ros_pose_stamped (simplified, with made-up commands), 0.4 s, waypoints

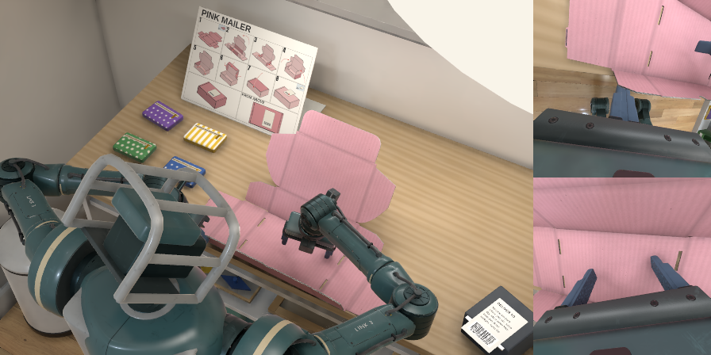R 494 -27 787, 20 27 -94, 27 -94 -21, 91. L 377 180 809, 23 -29 -93, -5 -96 29, 0. Base. Camera -534 -647 2340, 55 39 -74, 53 -85 -5
right_pose: {position: {x: 0.4942, y: -0.0274, z: 0.7869}, orientation: {x: -0.978, y: -0.125, z: -0.116, w: 0.121}}
right_gripper: {position: 0.0912}
left_pose: {position: {x: 0.3773, y: 0.1800, z: 0.8091}, orientation: {x: 0.982, y: -0.009, z: 0.120, w: 0.147}}
left_gripper: {position: 0.0000}
base: {forward: 0.0000, left: 0.0000, turn_left: 0.000}

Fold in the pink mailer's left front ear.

right_pose: {position: {x: 0.4961, y: -0.0300, z: 0.7834}, orientation: {x: -0.969, y: -0.122, z: -0.145, w: 0.159}}
right_gripper: {position: 0.0918}
left_pose: {position: {x: 0.4378, y: 0.1455, z: 0.8181}, orientation: {x: 0.989, y: -0.010, z: 0.036, w: 0.146}}
left_gripper: {position: 0.0004}
base: {forward: 0.0002, left: -0.0001, turn_left: 0.000}
